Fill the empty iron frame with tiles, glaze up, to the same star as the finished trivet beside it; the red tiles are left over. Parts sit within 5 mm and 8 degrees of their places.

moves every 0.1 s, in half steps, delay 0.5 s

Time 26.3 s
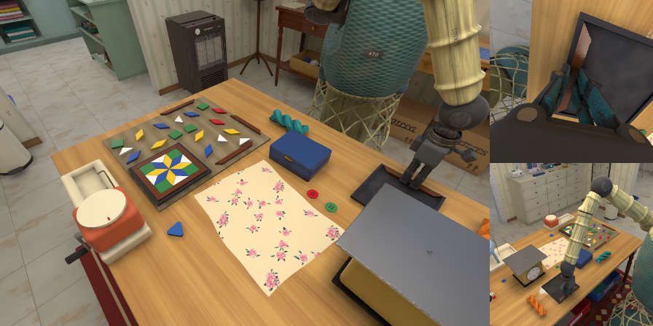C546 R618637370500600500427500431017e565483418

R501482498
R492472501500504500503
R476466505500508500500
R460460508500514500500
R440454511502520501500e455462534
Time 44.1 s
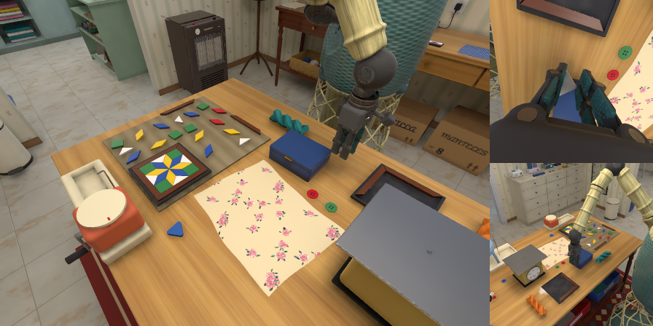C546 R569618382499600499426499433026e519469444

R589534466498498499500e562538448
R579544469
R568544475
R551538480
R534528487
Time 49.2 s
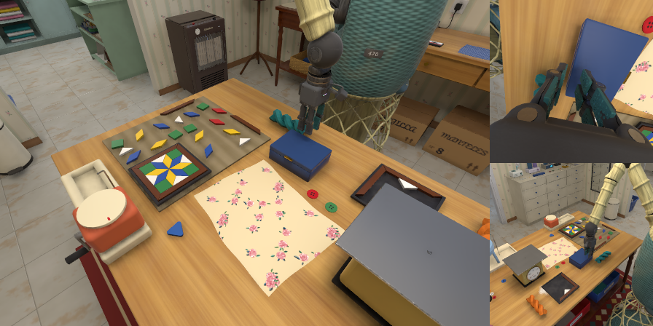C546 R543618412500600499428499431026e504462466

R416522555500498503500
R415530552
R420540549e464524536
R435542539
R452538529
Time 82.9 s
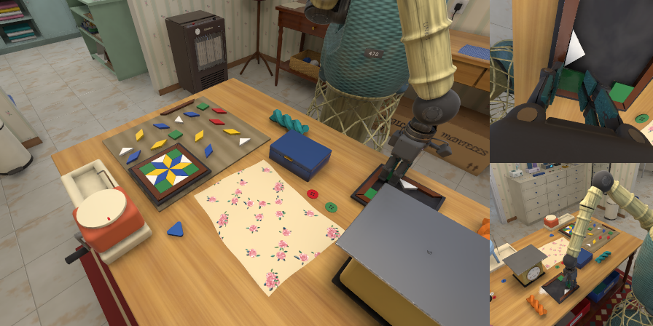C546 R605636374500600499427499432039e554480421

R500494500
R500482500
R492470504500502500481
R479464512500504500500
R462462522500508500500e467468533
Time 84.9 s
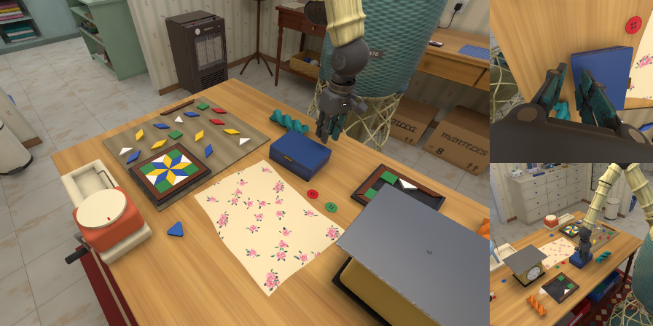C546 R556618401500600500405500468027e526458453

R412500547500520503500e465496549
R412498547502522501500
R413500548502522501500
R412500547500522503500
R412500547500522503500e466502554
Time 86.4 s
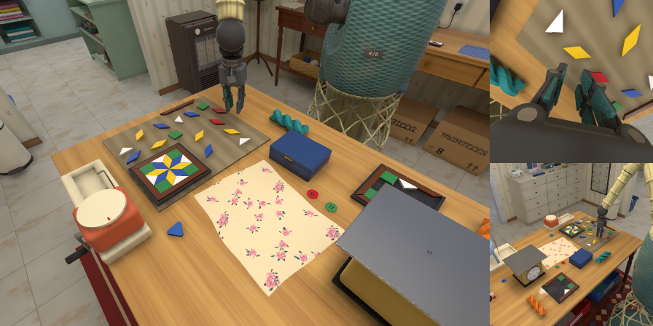C546 R482618442500600499405500530027e492456500

R410506546502522501500
R410514546502522501500
R409522548500522503500e470530528
R416530545500520503500e465536524
R422538543500518503500
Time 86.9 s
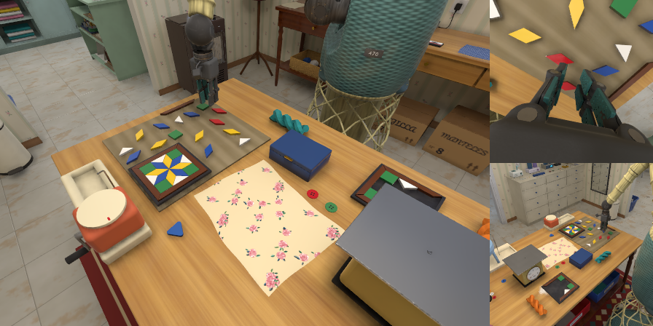C546 R457619456500600500413500549027e483461517

R435538535500516503500
R452532522502512501500
R469524515502508501500
R484514508499504502500
R492506504499502502500
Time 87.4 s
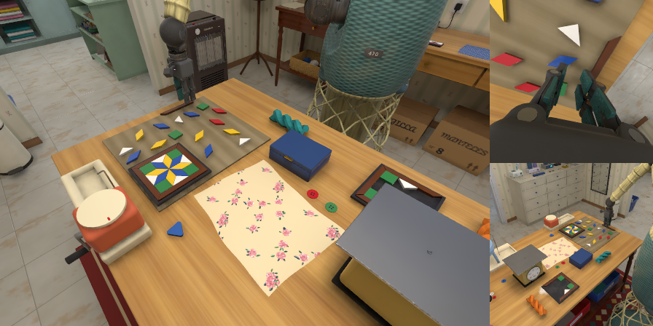C546 R433625469500600500425500566027e475469527

R499502502
hold
hold
hold
hold
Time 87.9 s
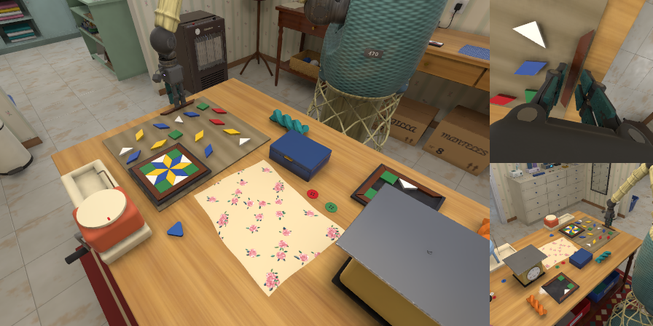C546 R423633474500600500431500572027e468477528

hold
R503498500
R504496498
hold
hold
R500500500
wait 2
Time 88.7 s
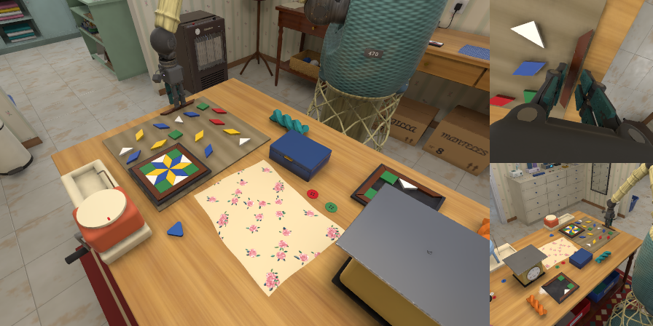C546 R423633474499600500431499572027e468477527

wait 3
R502508501
R500518503500502500500
R500520503
R500516500
R501508498
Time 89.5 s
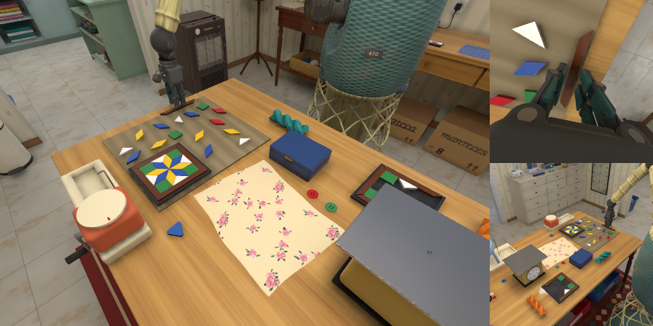C546 R423633474499600500431499572027e468477527

R503502500500500500486
hold
hold
hold
R500496500
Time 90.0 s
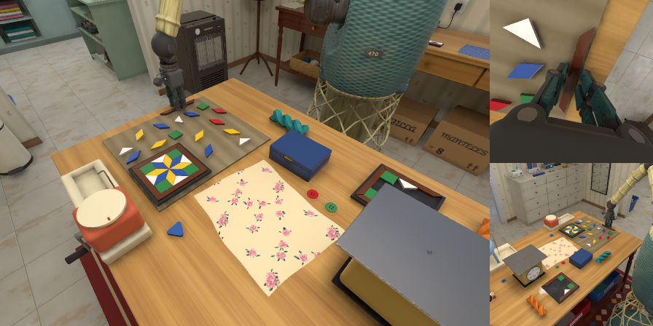C546 R423637474499600500432499573027e466479525

R500488500500500500494e503494510
R504476498500498500500e509488511
R519464487500492500500e519478508
R534456473500484500500e525470503
R554446455502472501500e530464499
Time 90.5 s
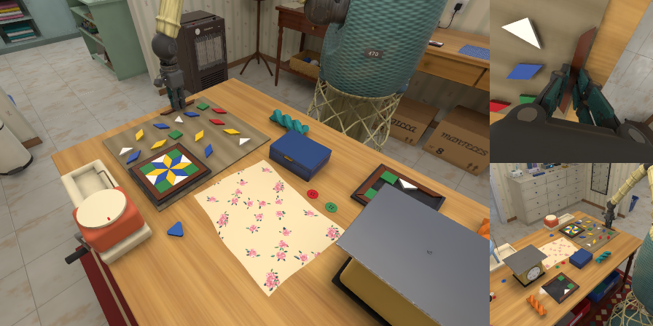C546 R423637474499600500432500573017e466479525

R575442441500462500500
R593448429500454500500
R603464422500448500500e524474473
R610480416500446497500e516486465
R610490416500448497500e510492455
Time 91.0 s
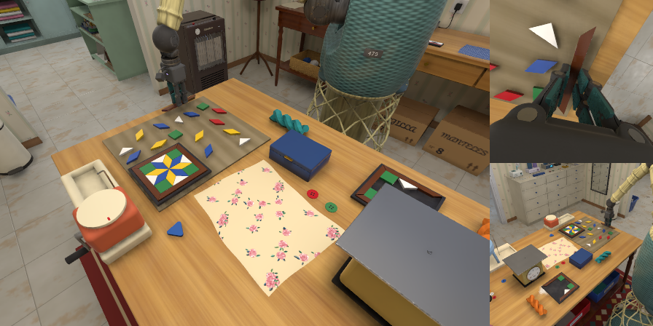C546 R428629470499600500425499566017e470475527

R614496417498448499500e509496447
R616498418498448499500e509498440
R615498420498448499500e510502435
R614498417500446497500
R616500418500446497500
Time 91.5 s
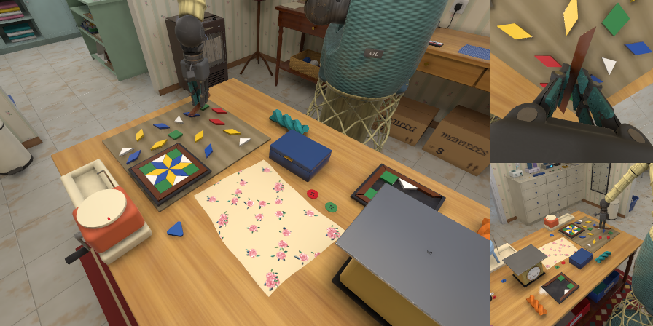C546 R455619449499600501403499525017e478466520

R616500421498448496500e515508427
R618496422497448498500e516512430
R615492423498446499500e519512430
R615490423500448497500e521514426
R619492421498448496500e525516424
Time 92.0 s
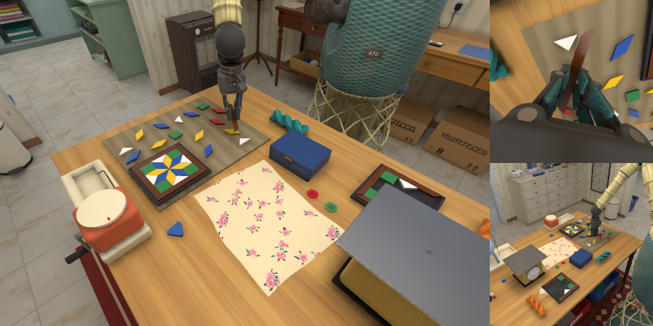C546 R486618427498600501403499475017e483464501

R618494422498446496500e527520421
R618494425500446497500e530524421
R618496425498448499500e534528419
R619500423498448499500e537532418
R619500423500448497500e540534418
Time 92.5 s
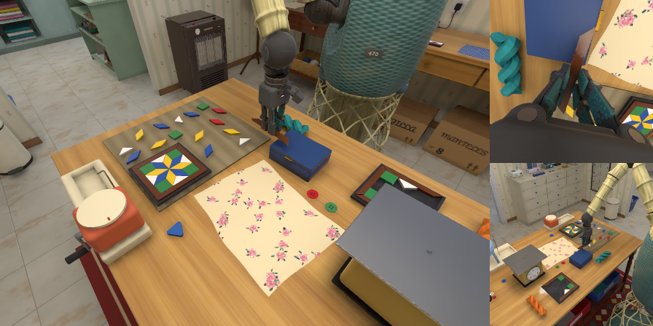C546 R518617405499600500427499432017e490466479

R619502423498448496500e543538417
R619506423498448496500e548542416
R618510425498446499500e553548417
R618512425498446499500e554554418
R618514425500448497500e557556421
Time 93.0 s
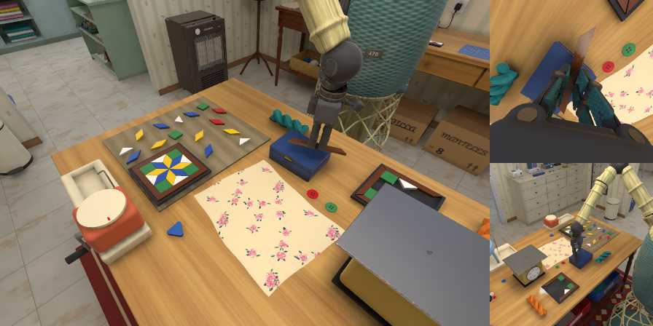C546 R551616385499600500470500405017e500472456

R617520424498448496500e563562422
R615526426497448498500e567568425
R605536430498452499500e566574429
R590544437498458499500e562572438
R568546450497468498500e547564452
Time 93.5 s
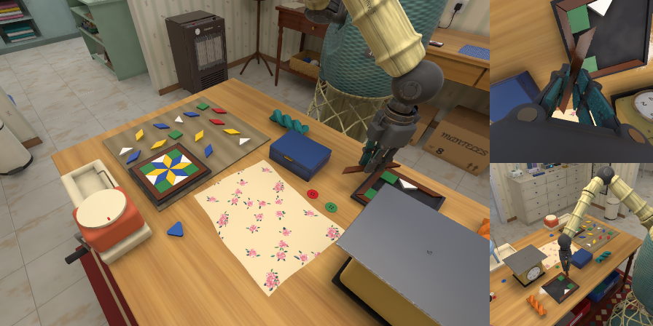C546 R584618364499600500521500402017e515484432

R547540465497476498500
R528530478498484499500
R512518487
R505508494498498499500
hold
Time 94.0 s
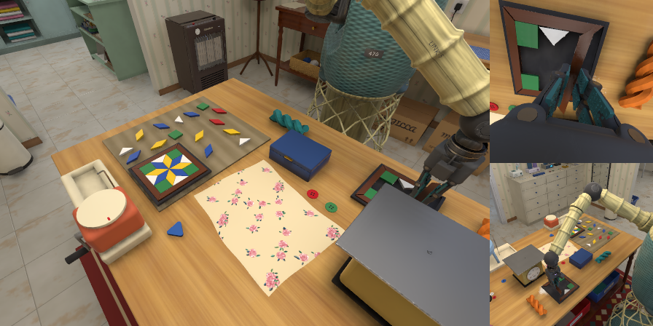C546 R612627346500600500561500421017e533503412

hold
hold
hold
R499502502
hold
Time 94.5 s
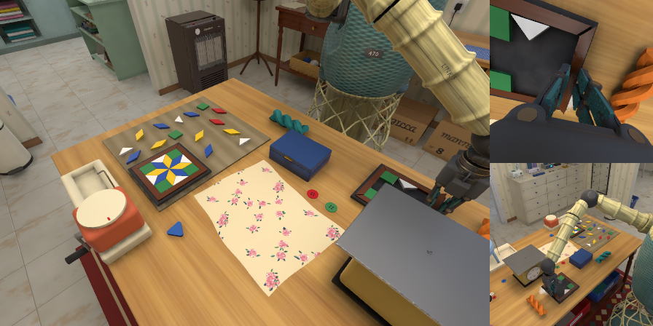C546 R618633342501600499569499427017e539511407

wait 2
R499500502
R496502502499500502500
R499504502
R502506501
R500506500
R499506502
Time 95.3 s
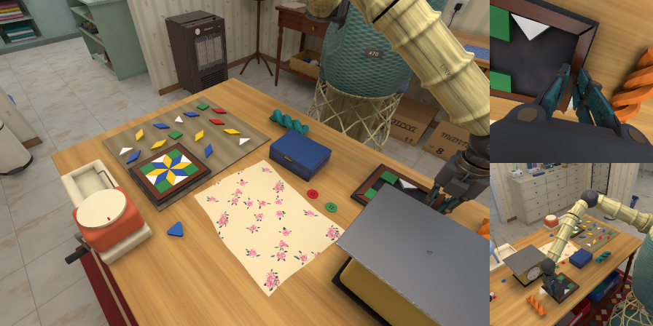C546 R617634342501600499569499427017e538511407

R499504502
R499502502
R499504502
R499506502
R501506498
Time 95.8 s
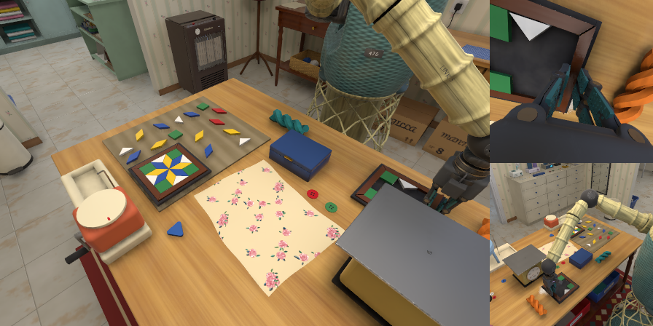C546 R617635342500600499569499427017e539511407

R504506498
hold
R501500498
hold
hold
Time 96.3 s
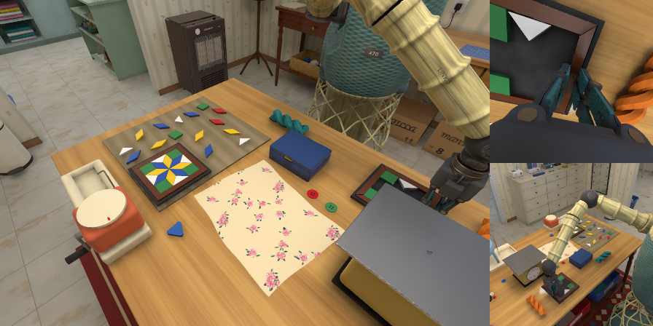C546 R616636343500600499569499427017e539512406

R500500500500500500510
R500500500500500500506
hold
hold
R502498501
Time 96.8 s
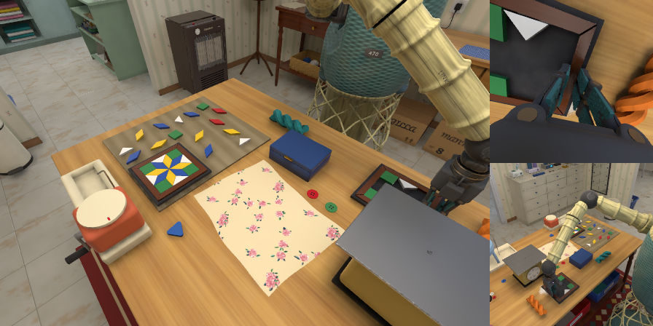C546 R617637342500600499569499427017e540512406

R502488501
R499476502500500500525
R484470508500504500500
R470464518500506500500e468474521
R450434528500510500500e447450539
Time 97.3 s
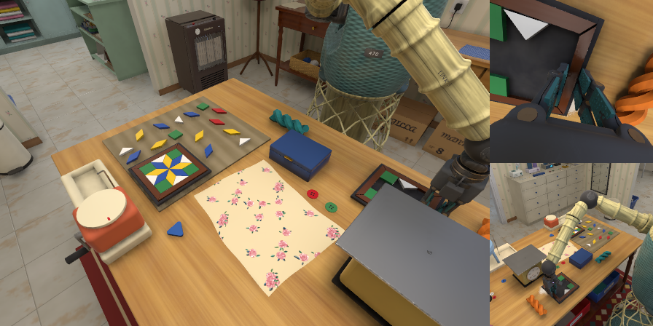C546 R617637342500600499569499427023e539512406

R432412540502514501500e435430556
R418436549502516501500
R410478553503516500500
R405500550503518500500e429472550
R404502547500518500500e431478551
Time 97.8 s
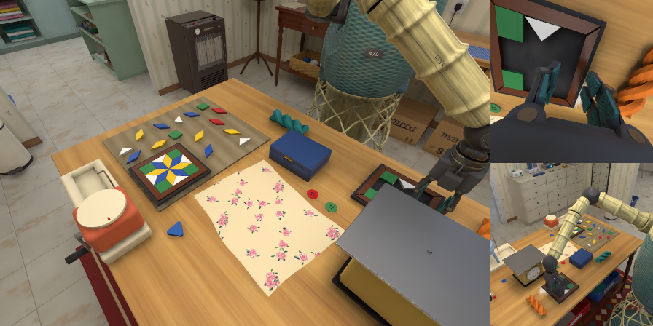C546 R612629345500600499566499425048e536507409

R404498547500518500500e433480552
R403498546502518501500e436482555
R402500540502518501500e437486556
R400502536502518501500e437490556
R399498533502518501500e441490558
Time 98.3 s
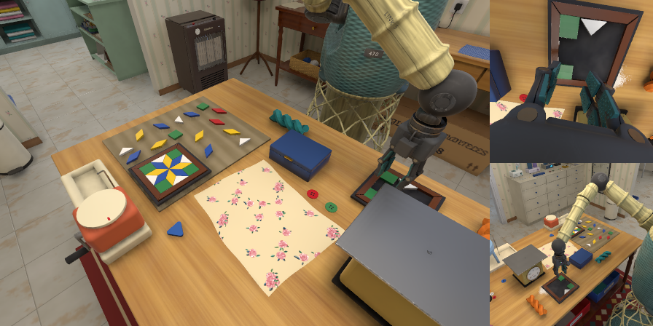C546 R588619358500600499553499415048e517493424

R401500532502518501500e443494558
R408500528502516501500e449496554
R420500526502514501500e455498549
R436500520500512500500
R456500513500508500500
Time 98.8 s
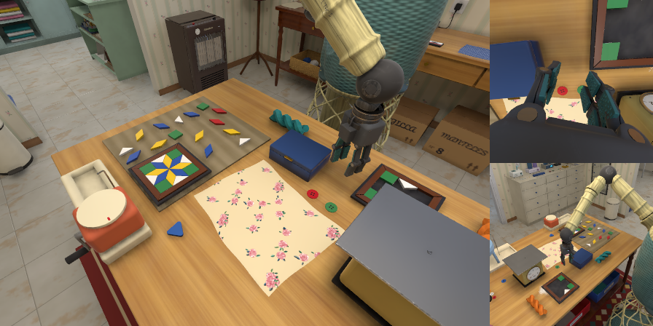C546 R564619369500600499540499408048e499488440

R475500507500504503500
R488500503500502503500
R494500501
hold
hold
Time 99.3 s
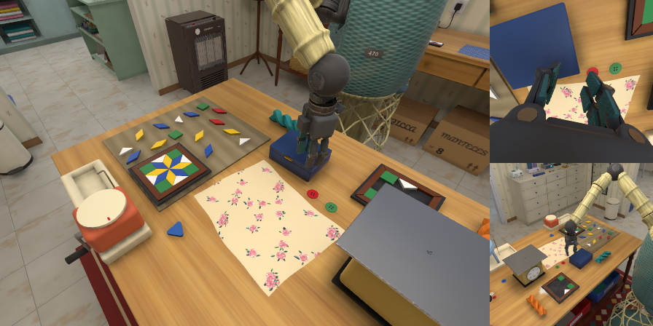C546 R539619377501600499525499403048e485488455

hold
R502498501
hold
hold
hold
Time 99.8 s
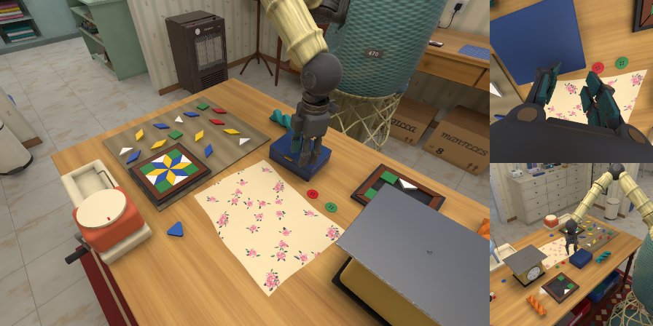C546 R536619377500600499524499403048e483487457

R503500500e512488497
Re541464490
Re563446484
Re572444483
R500498500e572448483
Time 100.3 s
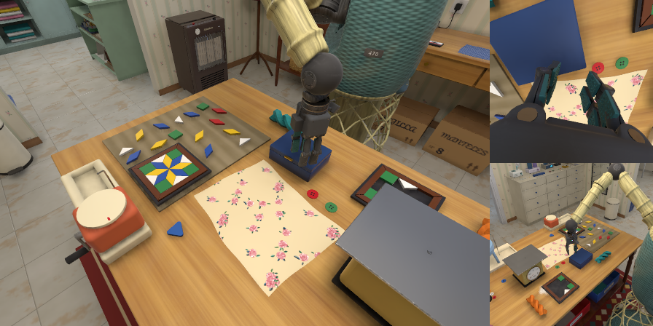C546 R536619378500600499524499403048e483487457

Re572454483
Re572460483
Re571464484
Re569468483
Re568472485
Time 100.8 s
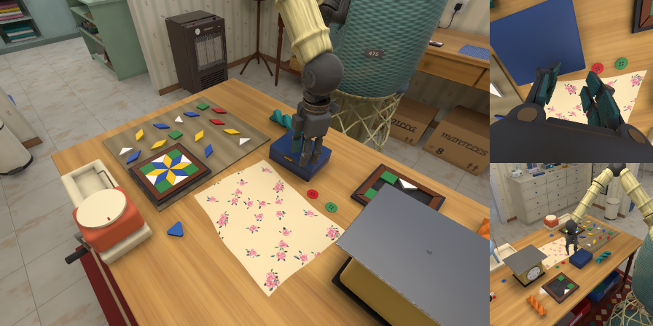C546 R536619378500600499524499403048e495477454

R500500500500502500500e565478485
Re562480486
Re561482485
Re559486486
Re547490490
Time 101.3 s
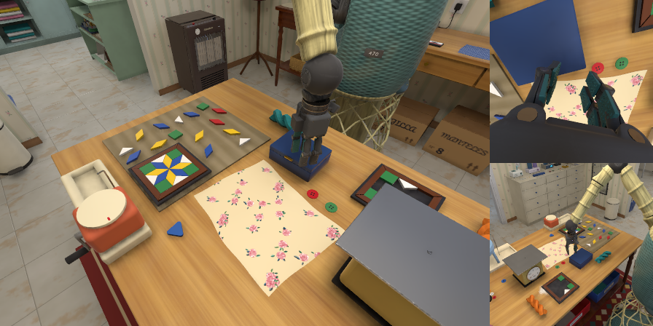C546 R536619378500600499524499403048e514467450

hold
hold
hold
R489500512500502500500
R477500525500506500500
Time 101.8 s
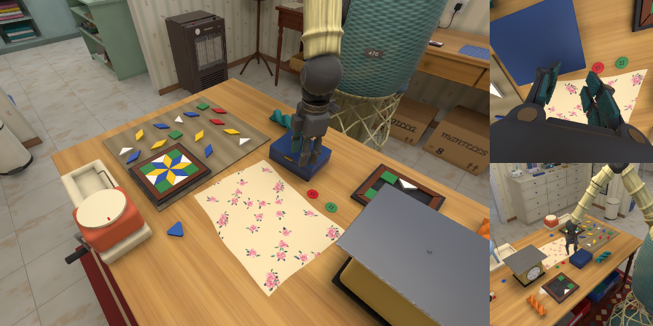C546 R536619378500600499523499403048e531461446

R462500542500512500500
R449500557500514500500
R438500569500518500500e476482537
R432498574500520500500
R431498576502520501500
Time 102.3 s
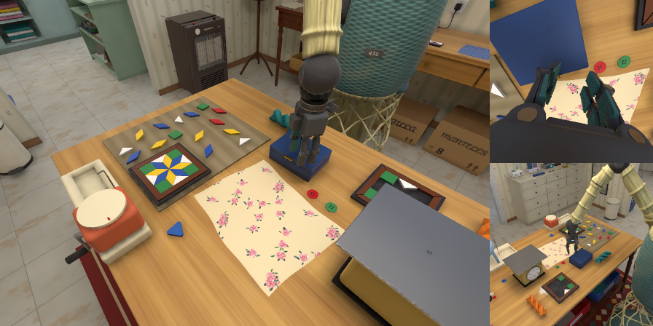C546 R534619379500600499522499402048e533461446

R431500576502520501500
R429500577502520501500
R429498577500520500500
R431498576502520501500
R429500577502520501500
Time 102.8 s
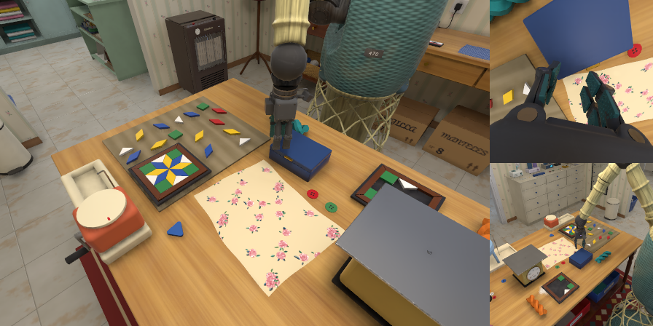C546 R519619397500600499506499400048e526457455

R431498576502520501500e476492544
R431498578502520501500
R431498576502520501500
R431500576502520501500
R429502577500520503500
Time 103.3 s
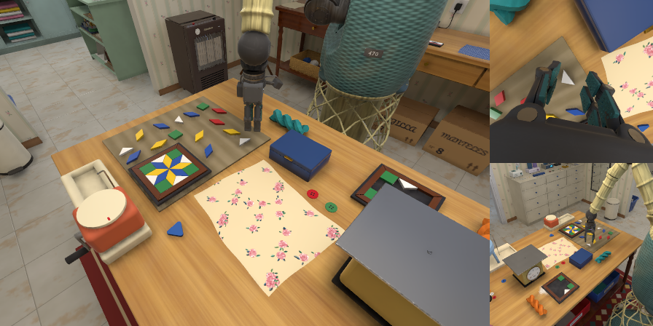C546 R499619418500600499487499401048e516453468

R431502576500520503500
R431504576502520501500
R432510577502520501500
R432520577502520501500
R435526574502520501500
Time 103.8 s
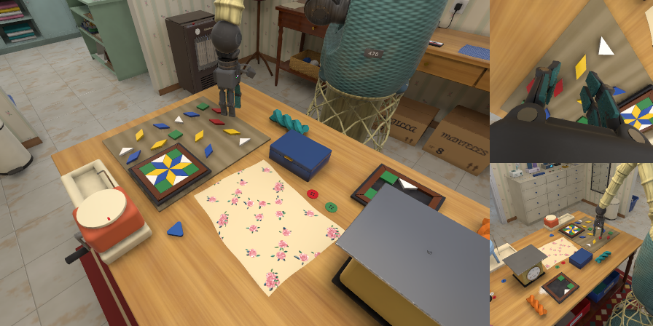C546 R479619440500600499468499405048e506452483

R440530565502518501500e463522517
R448534559502516501500
R459536547500512503500
R472532532500508503500
R484522518502506501500
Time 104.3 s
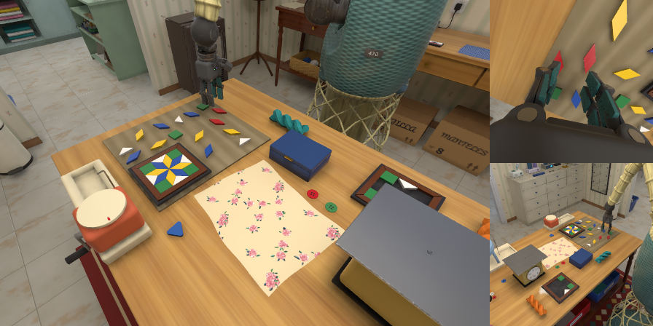C546 R461622462500600499450499413048e495455498

R493514510
R498506503
hold
hold
hold
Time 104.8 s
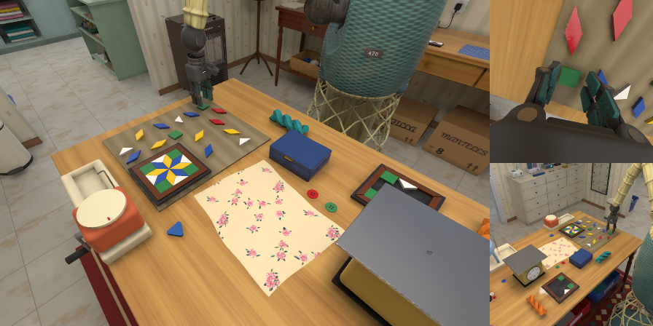C546 R449632475500600499440499420048e485462503

hold
hold
hold
R501498498
hold
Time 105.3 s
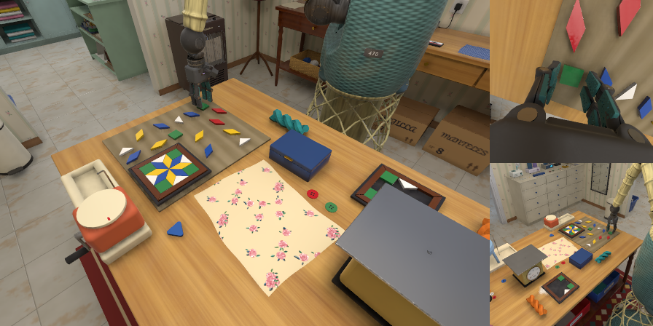C546 R448633476499600500439499420048e483463502

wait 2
R500508500
R500518500
R500520500
R502516501
R503508500
R503502500500502500486
hold
R500500500
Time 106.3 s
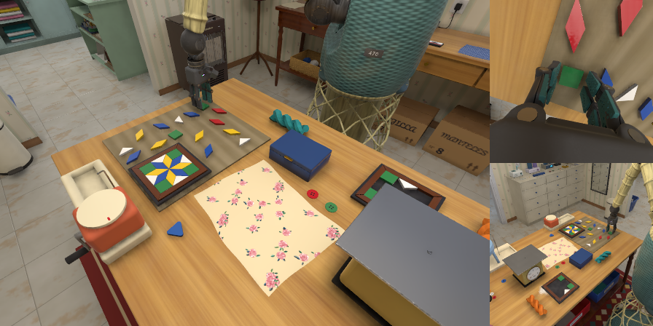C546 R448635475499600500439499420048e482464501

hold
hold
R503500500500500500494e497502508
Re493504520
Re490504525
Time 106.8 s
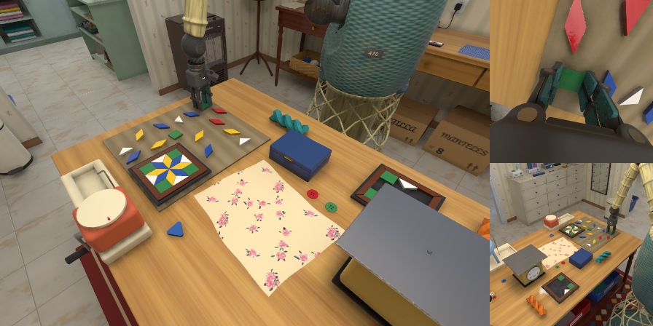C546 R449637475499600500439499421039e481466500

R500500500e487504528
Re489504529
R500490500
R503478500
R514466491
R531458478
